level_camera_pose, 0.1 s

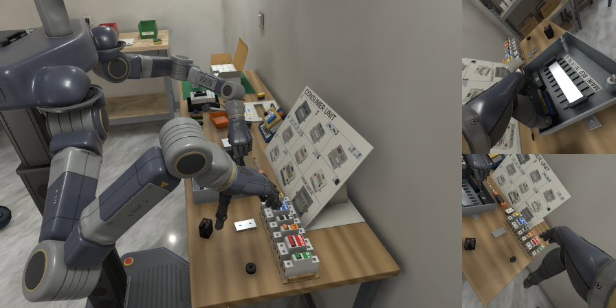R 10 430 429, 0 100 0, 82 0 58, 96, tips 15 -12 123, 21 106 124, 4 106 125, -13 107 122, -28 104 102. L -3 600 859, 0 100 0, -16 0 99, 49, tips 15 -3 124, 15 -90 126, 6 -44 74, -10 -40 66, -22 -39 59. Base. Camera 656, -2 56 83, 100 4 0
R503608357500600500582500558096t500500500i500500500m500500500r500500500l500500500 L499650465500600500484500599049t500500500i500500500m500500500r500500500l500500500 B500500500

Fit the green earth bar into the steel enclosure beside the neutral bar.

L499650465500600500484500599048
